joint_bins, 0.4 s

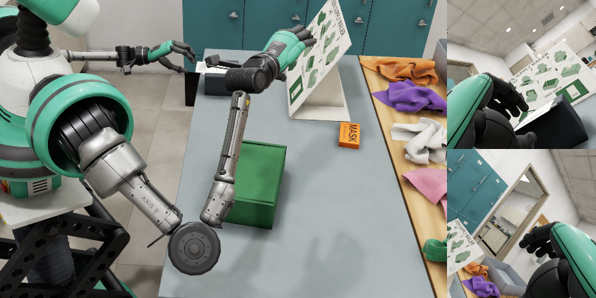R joints 25 52 10 131 51 -50 18, 537 -250 1173, 73 24 -64, 61 20 77, 78, tips 15 0 124, 21 93 126, 4 93 125, -12 93 122, -28 95 107. L joints 37 54 -40 66 -1 44 61, 633 314 884, 65 -55 -53, -41 33 -85, 29, tips 15 -25 125, 21 -69 125, 4 -69 125, -12 -69 121, -27 -71 109. Torso joints 234. Base. Camera -246 -1012 1719, 49 63 -60, 80 -60 2

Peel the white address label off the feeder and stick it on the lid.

128 128 128 128 128 128 128 207 128 128 128 128 128 128 128 128 128 128 128 128 128 128 128 141 115 122 114 121 127 130 78 128 128 128 128 128 128 128 128 128 128 128 128 128 128 128 128 128 128 128
